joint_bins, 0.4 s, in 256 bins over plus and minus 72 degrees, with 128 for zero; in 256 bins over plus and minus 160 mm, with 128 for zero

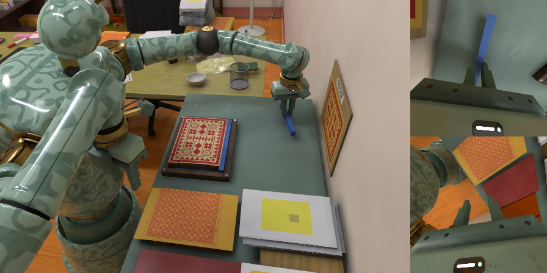R joints 138 57 -78 133 -99 132 -36, 338 -220 1041, 0 -1 -100, 94 -33 0, 39. L joints 108 30 -93 54 125 -107 -18, 688 282 849, 3 1 -100, -97 -24 -3, 13. Torso joints 177. Base. Camera 593 -574 1511, -17 72 -68, 98 17 -6

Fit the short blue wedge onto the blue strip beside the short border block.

128 128 128 128 128 128 128 91 141 137 113 179 134 137 200 0 129 128 128 128
